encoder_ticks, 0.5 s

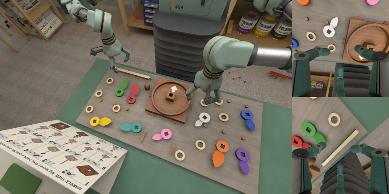R joints 62 64 -65 137 -140 122 16, 336 -286 111, -1 0 -100, -98 -20 1, 67, tips 0 -50 147, 32 19 140, -32 19 140. L joints 92 39 -95 124 -124 104 0, 403 151 141, 0 0 -100, 62 -79 0, 67, tips 0 49 147, 32 -18 140, -32 -19 140. Torso joints 405. Base. Camera 734 94 684, -40 -25 -88, -37 92 -10
2753,2776,1308,3604,452,3433,2232,67,0,-50,147,32,19,140,-32,19,140,3096,2496,968,3460,641,3230,2049,67,0,49,147,32,-18,140,-32,-19,140,405,0,0,2048

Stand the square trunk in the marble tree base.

2815,2686,1119,3647,414,3345,1732,43,0,-30,137,25,15,131,-25,15,131,2948,2612,926,3523,495,3162,2235,53,0,38,141,30,-18,135,-30,-18,135,405,0,0,2048
